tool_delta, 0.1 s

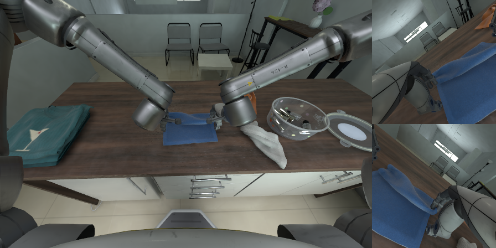R 139 452 402, 0 99 11, -6 -11 99, 43, tips 14 22 134, 25 81 135, 7 81 135, -11 80 132. L -101 451 391, 0 99 11, 6 11 -99, 42, tips 14 -22 134, 25 -79 135, 6 -80 135, -11 -80 132. Base. Head 0 49. Camera 1379, 0 75 66, 100 0 0

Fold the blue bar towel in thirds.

R501475493505500500499t500500500i500499500m500500500r500499500 L500526493495500500501t500501500i500500500m500500500 B500500500 E500500
